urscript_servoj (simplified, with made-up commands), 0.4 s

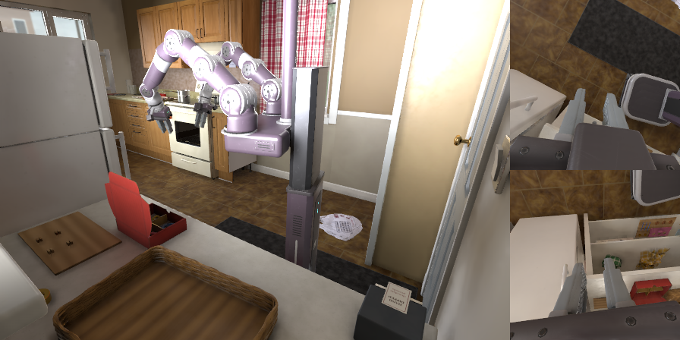R joints 16 55 -8 91 -148 -52 56, 543 -211 257, 2 41 -91, -100 8 1, 26. L joints -9 50 -6 90 -145 -43 80, 561 37 277, 5 -42 -90, -99 -10 -1, 27. Torso joints 819. Base. Camera -356 1062 566, 37 -86 -36, -92 -40 1
right: servoj([0.2854, 0.9541, -0.1360, 1.5822, -2.5816, -0.9152, 0.9813])
right: rq_move(185)
left: servoj([-0.1654, 0.8801, -0.0970, 1.5626, -2.5280, -0.7519, 1.3898])
left: rq_move(181)
set_torso([0.819])
set_base([0.000, 0.000, 0.0000])

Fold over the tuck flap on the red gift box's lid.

right: servoj([0.2751, 0.9354, -0.1334, 1.6049, -2.5796, -0.9014, 0.9857])
left: servoj([-0.1540, 0.8662, -0.0933, 1.5800, -2.5193, -0.7497, 1.3689])
set_base([-0.008, -0.036, 0.2446])
